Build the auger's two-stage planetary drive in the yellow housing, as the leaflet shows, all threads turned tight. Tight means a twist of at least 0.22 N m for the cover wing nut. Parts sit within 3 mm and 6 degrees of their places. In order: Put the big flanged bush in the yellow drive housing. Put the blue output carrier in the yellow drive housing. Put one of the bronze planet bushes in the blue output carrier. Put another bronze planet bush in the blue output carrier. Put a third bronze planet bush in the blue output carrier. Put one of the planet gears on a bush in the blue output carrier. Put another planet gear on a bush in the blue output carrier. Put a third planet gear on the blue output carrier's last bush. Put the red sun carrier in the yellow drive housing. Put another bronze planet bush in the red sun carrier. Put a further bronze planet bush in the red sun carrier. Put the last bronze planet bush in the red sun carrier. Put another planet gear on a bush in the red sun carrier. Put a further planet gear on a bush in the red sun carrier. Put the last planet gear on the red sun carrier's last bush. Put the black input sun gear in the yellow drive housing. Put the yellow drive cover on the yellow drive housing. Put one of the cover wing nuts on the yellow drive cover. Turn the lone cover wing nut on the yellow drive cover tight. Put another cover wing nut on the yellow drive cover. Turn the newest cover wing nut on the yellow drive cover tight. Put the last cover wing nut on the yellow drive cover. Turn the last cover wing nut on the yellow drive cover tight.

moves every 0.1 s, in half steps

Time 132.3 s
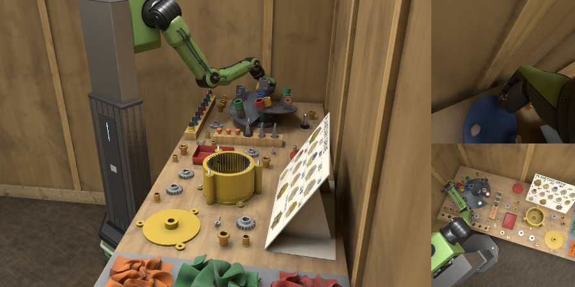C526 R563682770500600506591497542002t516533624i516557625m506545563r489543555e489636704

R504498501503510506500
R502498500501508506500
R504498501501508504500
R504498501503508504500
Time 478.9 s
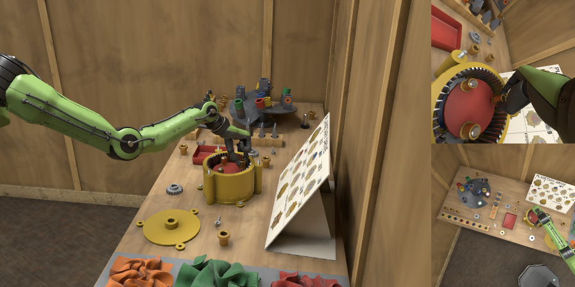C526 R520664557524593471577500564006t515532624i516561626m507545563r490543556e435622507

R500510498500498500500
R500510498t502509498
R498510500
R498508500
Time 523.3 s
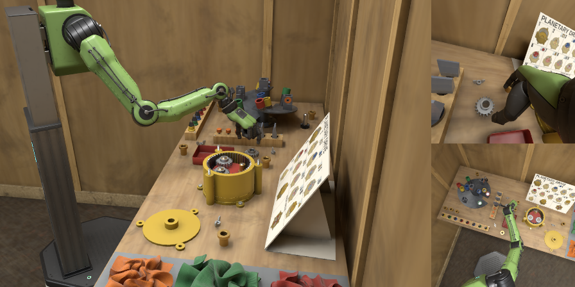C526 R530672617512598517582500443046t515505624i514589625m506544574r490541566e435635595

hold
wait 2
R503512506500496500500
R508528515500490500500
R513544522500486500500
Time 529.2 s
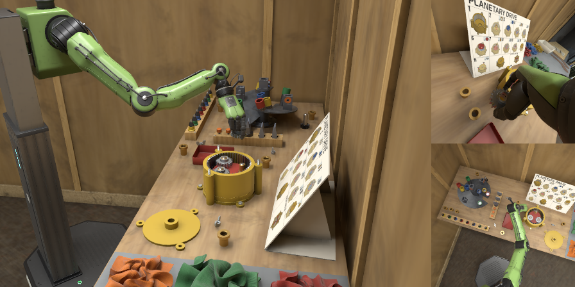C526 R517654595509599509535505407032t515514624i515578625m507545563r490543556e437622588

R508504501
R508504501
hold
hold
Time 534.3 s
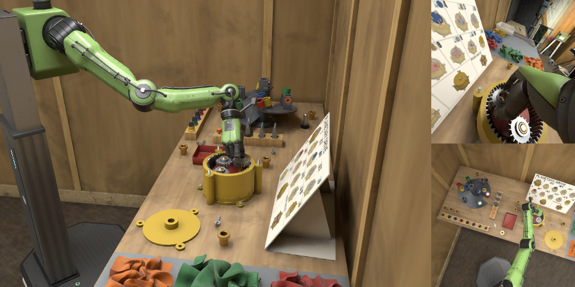C526 R519662556523597494478499403032t515515624i515578625m507545563r490543556e439613579

R502504500500498500500t500525495
R500506500500498500500
R500506500500498500500
R498508500
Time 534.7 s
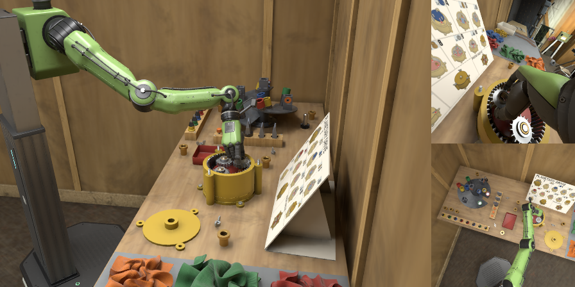C526 R520664556524597495479500402032t514515624i515578625m507545563r490543556e439613580

R498510500500498500500
R498510500500498500500
R498508500500498500500
R498508500500498500500t503525495
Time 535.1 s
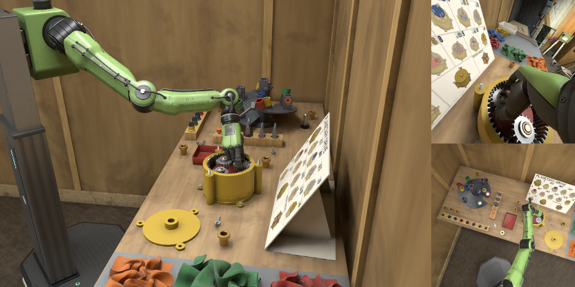C526 R520666556524597495480500402032t514515624i515578625m507545563r490543556e438614580

R498508500500498500500
R498508500500498500500
R498510500500498500500
R500506500500498500500
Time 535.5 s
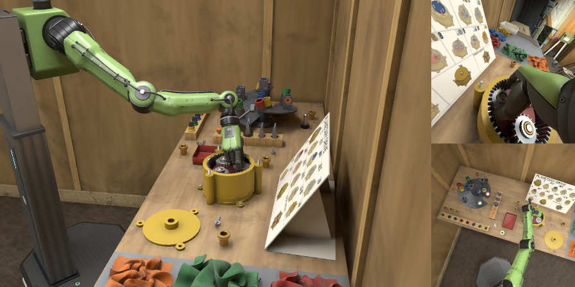C526 R519669556524597495482500402032t515514624i515577625m507545563r490543556e438615580

R500502502
hold
hold
hold
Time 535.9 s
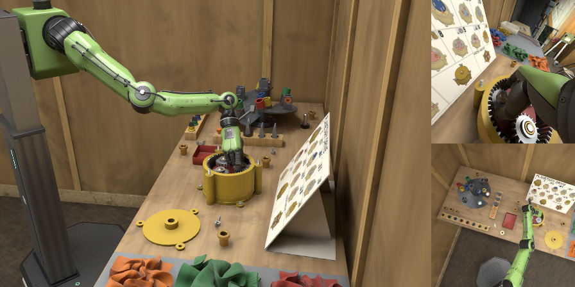C526 R519669556524597496482500402032t515514624i515577625m507545563r490543556e438615580

hold
hold
hold
Rt501515498i502485498
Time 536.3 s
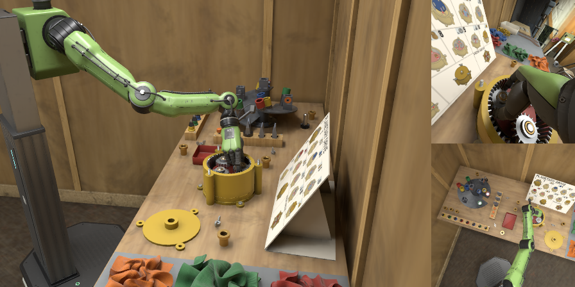C526 R519669556524597496482500402032t515514624i515577625m507545563r490543556e438615580

Rt500503500i500497500
Rt500499500i500501500
Rt500498500i500502500
Rt500497500i500502500
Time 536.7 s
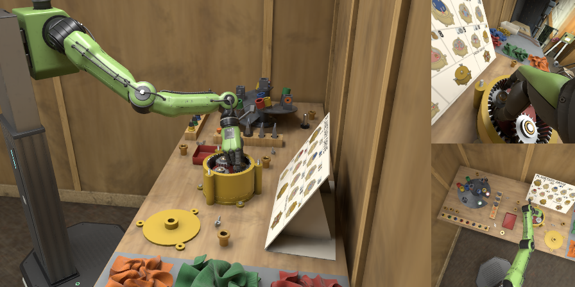C526 R519669556524597496482500402036t515512624i515580625m507545563r490543556e438615580

hold
R500492500500502500500i500501500
R498472500500506500500
R494450501500514500500
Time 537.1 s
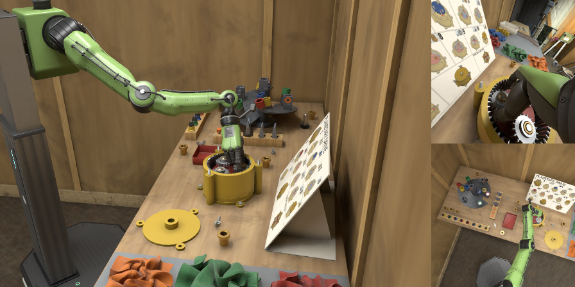C526 R519667556524597495481500402038t515510624i515582625m507545563r490543556e438614580

R485432504500524502500t500501500m500499505r500498504
R479424505499524506500m500499506r500499505
R482420502500506516500m500500506r500499505
R484426498503490525500t500501500m500500506r500499505
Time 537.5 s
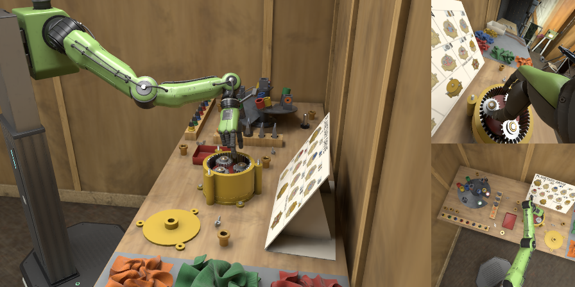C526 R516651556518598492469498405037t515511624i515582625m507544569r490542560e441609579

R488438496503482525500m500500505r500499505
R490454497503480523500r500499504
R492466497502482516500m500500502
R496478498503488510500
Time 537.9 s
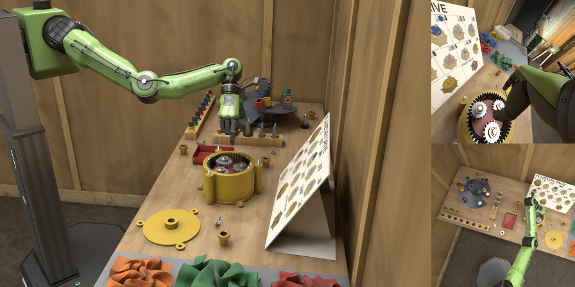C526 R513641556503600496482496402037t515511624i515582625m507544574r490541566e443605577

R498490500
hold
R500500500500500500500
hold
B501500500
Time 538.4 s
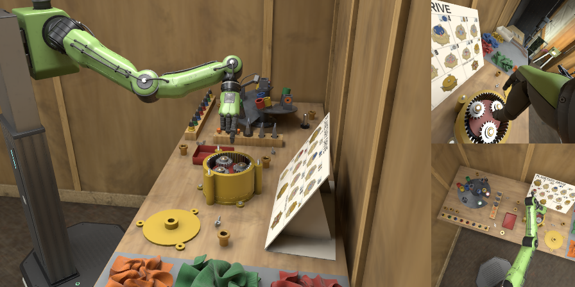C526 R513639556501600496485497401037t515511624i515582625m507544574r490541566e443604577

B507500503
B516500508
R502502502 B527500515
B536501524
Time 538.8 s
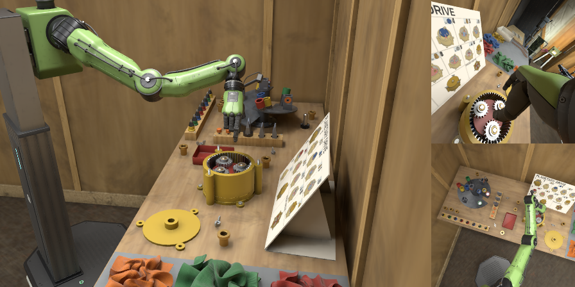C526 R518639559501600497485497401037t515511624i515582625m507544574r490541566e448604580

R503502506 B545502530
B552503533
R499500504 B558503533
B563503533
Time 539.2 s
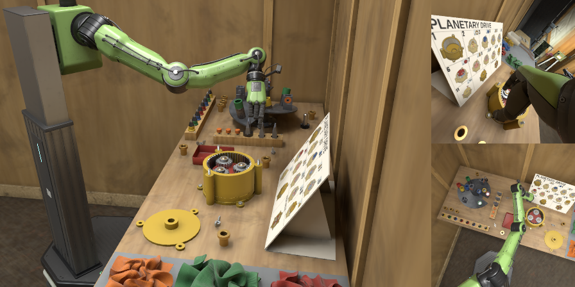C526 R540639587501600497492497400037t515511624i515582625m507544574r490541566e468604602

R500500502 B568504534
B570504535
B571504533
B571504531
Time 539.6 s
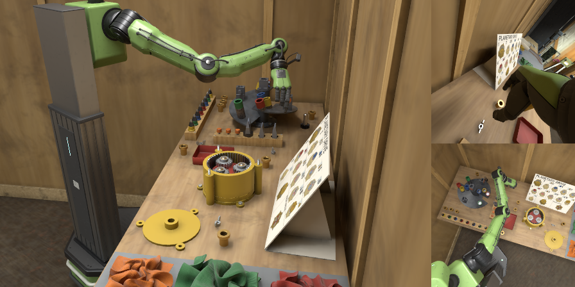C526 R566640626502600497502497400037t515511624i515582625m507544574r490541566e493604634

B569504530
B565503527
B560503523
B555503521
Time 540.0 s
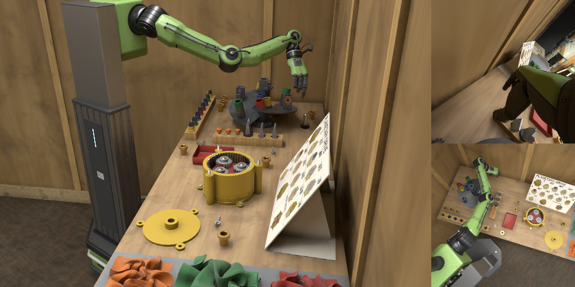C526 R588640664502600496511496401037t515511624i515582625m507544574r490541566e514604666

R498498498 B548502519
R498498498 B540502514
R499498496 B531502511
B521502507
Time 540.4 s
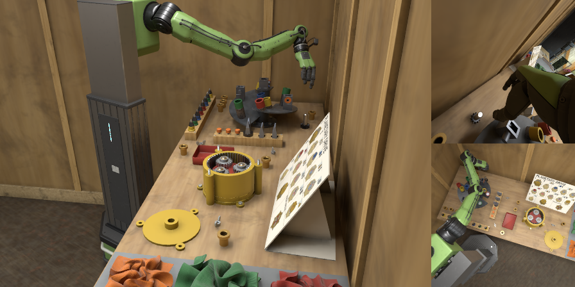C526 R599640689502600496517496401037t515511624i515582625m507544574r490541566e526604687

B511501502
hold
hold
hold
